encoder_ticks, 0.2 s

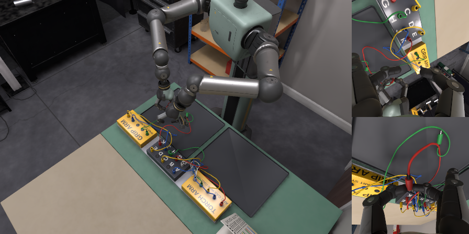R joints 91 2 -96 77 -68 2 20, 550 131 123, 7 27 -96, -83 55 10, 7, tips 0 -15 128, 23 85 142, 0 10 131, -23 86 142. L joints 111 55 -108 102 -63 7 -54, 614 262 217, 32 -24 -92, 91 -18 36, 36, tips 0 28 129, 23 -102 130, 0 -26 131, -23 -103 129. Torso joints 808. Base. Camera 914 938 1271, -27 -52 -81, -88 47 -1
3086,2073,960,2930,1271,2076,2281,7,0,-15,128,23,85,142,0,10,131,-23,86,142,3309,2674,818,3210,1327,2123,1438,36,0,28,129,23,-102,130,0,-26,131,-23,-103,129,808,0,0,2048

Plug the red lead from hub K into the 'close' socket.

3063,2157,1005,3046,1284,2006,2479,0,0,-4,122,23,89,140,0,-8,118,-23,88,141,3309,2738,816,3320,1386,2100,1237,36,0,28,129,23,-102,129,0,-26,131,-23,-104,128,807,0,0,2048
